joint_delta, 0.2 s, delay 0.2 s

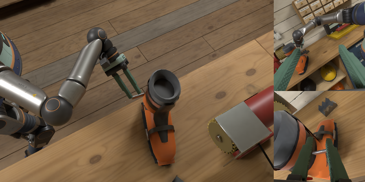R joints 106 66 -101 109 -135 115 152, 447 -500 243, 18 -80 -57, -77 25 -59, 26. L joints 57 28 -18 92 -48 90 -62, 388 81 391, -35 -93 -7, -87 35 -35, 80. Torso joints 381. Camera 140 -890 1130, 31 38 -87, 85 -53 7

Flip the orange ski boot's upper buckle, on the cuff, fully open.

R739436281546655499593554 L500500500499500500500500
